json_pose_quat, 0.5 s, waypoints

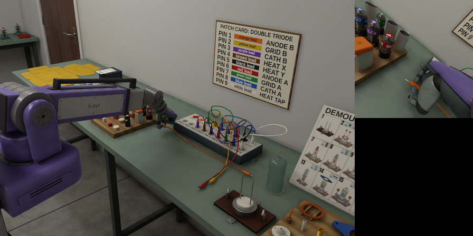R 689 70 27, -2 12 -99, 100 3 -2, 0, tips 18 37 103, 19 59 104, 7 32 72, -8 29 65, -17 31 58. Base. Camera -299 -803 708, 70 56 -43, 63 -78 1
{"arm": {"position": [0.689, 0.070, 0.027], "rotation": [0.050, -0.697, -0.715, -0.037], "gripper": 0.000, "thumb": [0.018, 0.037, 0.103], "index": [0.019, 0.059, 0.104], "middle": [0.007, 0.032, 0.072], "ring": [-0.008, 0.029, 0.065], "little": [-0.017, 0.031, 0.058]}, "base": [0.000, 0.000, 0.000]}

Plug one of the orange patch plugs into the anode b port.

{"arm": {"position": [0.631, 0.047, 0.213], "rotation": [0.125, -0.611, -0.778, -0.078], "thumb": [0.019, 0.043, 0.100], "index": [0.020, 0.054, 0.101], "middle": [0.007, 0.032, 0.071], "ring": [-0.008, 0.029, 0.063], "little": [-0.016, 0.031, 0.058]}}
